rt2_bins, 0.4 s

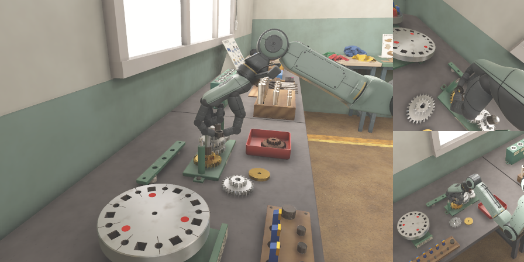R 591 117 114, -1 10 -100, 95 31 2, 9, tips 23 36 128, 24 74 130, 8 54 76, -13 52 67. Base. Camera 417 767 395, 32 -87 -37, -94 -34 -1

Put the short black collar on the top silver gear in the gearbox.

0 158 65 138 128 128 128 255 128 128 128 128 128 128 128 128 128 128 128 128 128 128 128
